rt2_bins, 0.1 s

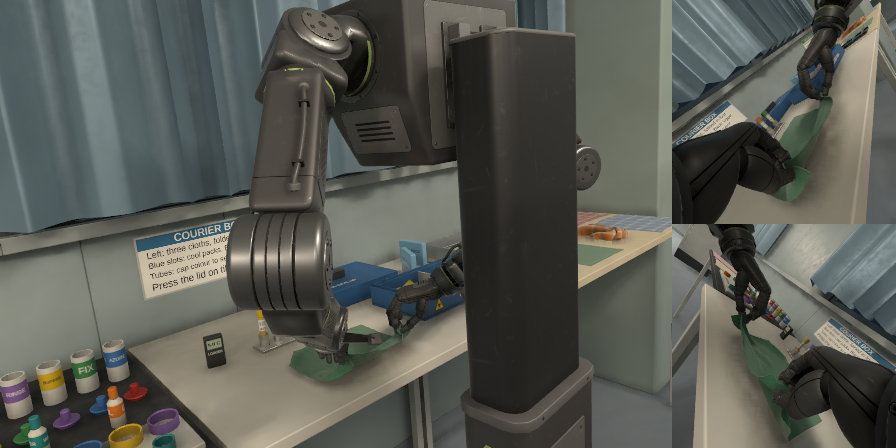R 205 -74 57, 25 23 -94, 69 64 34, 0, tips 14 39 101, 18 50 105, 3 52 105, -11 46 102, -23 47 92. L 204 97 57, 25 -24 -94, -69 64 -34, 0, tips 12 -36 103, 18 -47 106, 3 -43 104, -10 -40 102, -23 -42 92. Base. Camera -464 632 473, 76 -63 -19, -65 -75 -10

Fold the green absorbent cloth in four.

0 128 128 128 128 128 128 255 128 128 128 128 128 128 128 128 128 128 128 128 128 128 128 128 128 128 128 128 128 255 128 128 128 128 128 128 128 128 128 128 128 128 128 128 128 128 128 128
